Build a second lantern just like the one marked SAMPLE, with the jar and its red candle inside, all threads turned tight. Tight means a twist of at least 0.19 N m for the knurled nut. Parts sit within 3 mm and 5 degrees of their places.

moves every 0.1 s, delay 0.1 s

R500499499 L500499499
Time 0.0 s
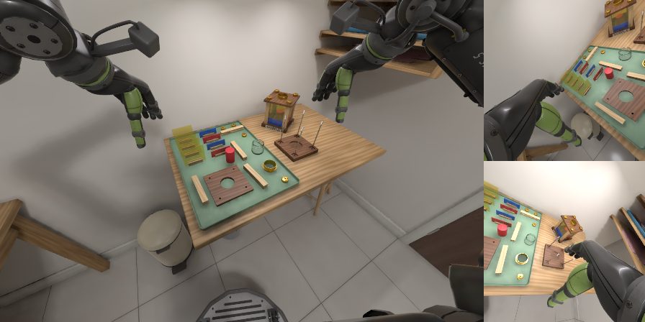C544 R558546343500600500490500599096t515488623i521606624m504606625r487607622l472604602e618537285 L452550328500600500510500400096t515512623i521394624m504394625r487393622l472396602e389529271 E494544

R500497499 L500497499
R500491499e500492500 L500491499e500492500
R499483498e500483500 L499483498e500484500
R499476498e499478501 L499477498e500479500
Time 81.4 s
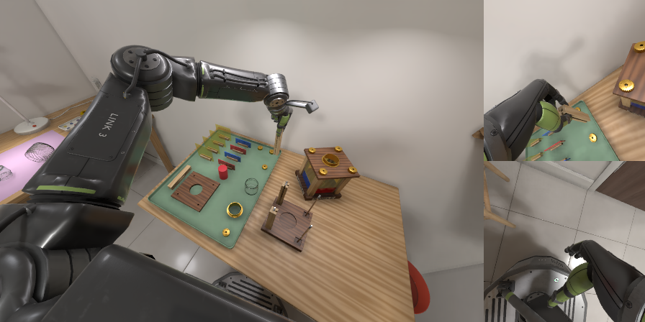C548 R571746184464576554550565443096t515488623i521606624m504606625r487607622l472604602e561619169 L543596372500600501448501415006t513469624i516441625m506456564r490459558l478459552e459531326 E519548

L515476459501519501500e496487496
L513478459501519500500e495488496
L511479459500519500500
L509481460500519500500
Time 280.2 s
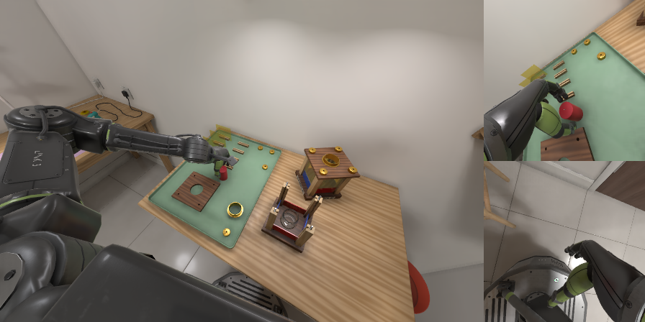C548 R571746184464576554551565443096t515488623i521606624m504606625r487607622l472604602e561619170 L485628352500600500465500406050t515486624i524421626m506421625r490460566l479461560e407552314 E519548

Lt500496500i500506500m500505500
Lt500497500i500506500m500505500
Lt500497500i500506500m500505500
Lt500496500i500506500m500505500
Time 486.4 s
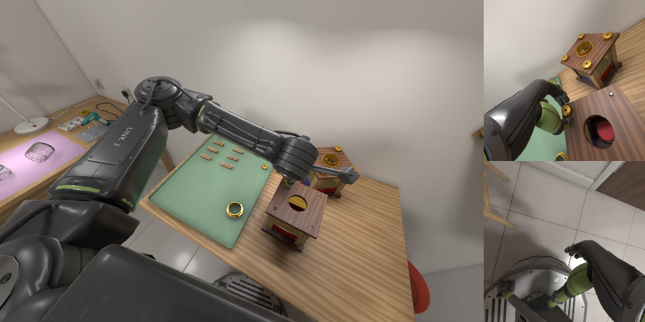C548 R571746184464576554550565443096t515488623i521606624m504606625r487607622l472604602e561619169 L541602319500600500465500406031t515476624i524430625m507430625r490460566l478461560e463544329 E519548

hold
Lm500501500
Lt500496500i500503500m500505500
hold
L499500500t500496500i500504500m500505500
Lt500496500i500504500m500504500
hold
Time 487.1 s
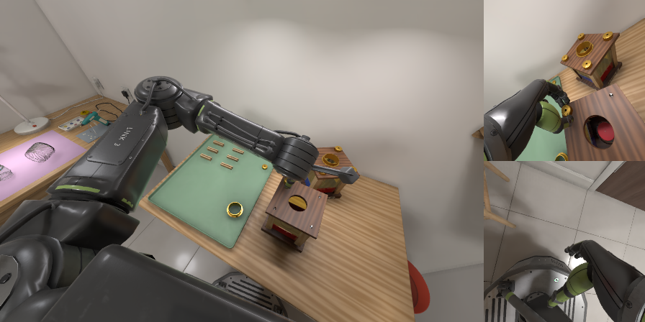C548 R571746184464576554550565443096t515488623i521606624m504606625r487607622l472604602e561619169 L541602319500600500465500406024t515473624i524433625m507435625r490460566l478461560e463544329 E519548

L499499500t500500499i500499500m500501499
Lt501486496i499505499m499508497r500500499l501499499
Lt503474491i498511497m499514494r500500497l501500497
L499499500500507500500t503469487i498514495m499517492
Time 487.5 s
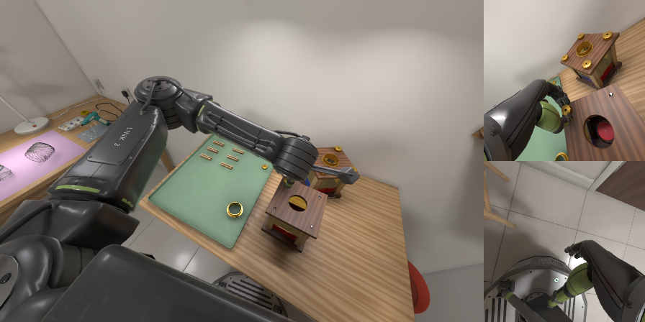C548 R571746184464576554550565443096t515488623i521606624m504606625r487607622l472604602e561619169 L541602319500600500465500406019t515470624i524437625m506436625r490460565l479461559e463544329 E519548

L499499500500519500500t503471488r500500497l501500497
L499499500500532500500t502478492i499509497m499514494r500500497l501499497
L498499500499541500500t501482494i499507498m500512495e462501500
L498499500499544500500t500484495i499506498m500511496r500500497l500500498
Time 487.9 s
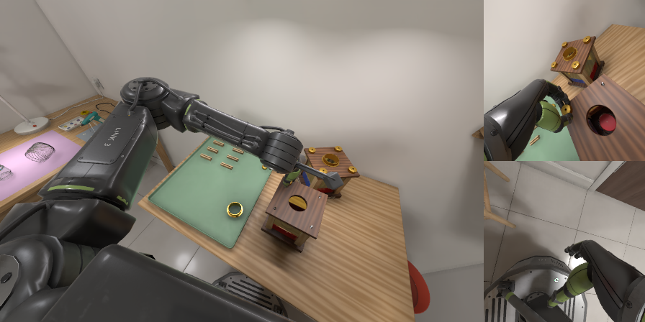C548 R571745184464576554550565443096t515488623i521606624m504606625r487607622l472604602e561619169 L541602319499600500435500424016t516469624i524438624m506437625r491460561l480460555e456545329 E519548

L498500500500544499500r499500497l500500498e470498497
L498500500500542499500l500500498
L498499500499539499500r500499498l500499498e487498498
L499500500499537500500t499485495
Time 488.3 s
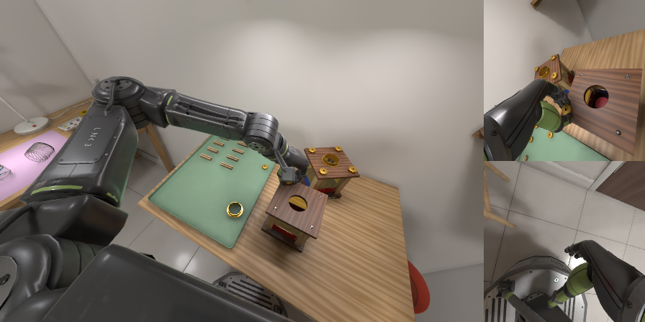C548 R571745184464576554550565443096t515488623i521606624m504606625r487607622l472604602e562619169 L540602319500600501402500478017t516469624i524437625m506436625r490460558l479460553e443544328 E519548

L499499500500537500500l500499499e501517501
L499499500500537499500t499484495r499499499e506533503
L499499500499538500500l500499499
L498499500499543500500t498486496i499505499m499509496r499499499
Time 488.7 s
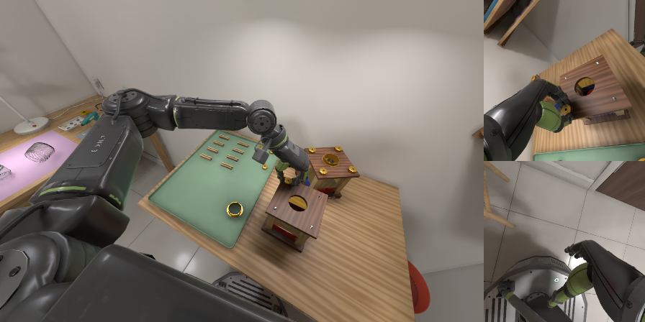C548 R571745184464576554550565443096t515488623i521606624m504606625r487607622l472604602e562619169 L540602319500600500406500533017t516469624i524437624m506437625r490459557l479459552e443551329 E519548

L499499500500547500500t498488497m500509497r500498499
L499499500500548499500t499487496m500510496
L499499500500548499500t499489497i499504499m500509497
L499500499500549500500t499490497i499503499m500508497e546496496
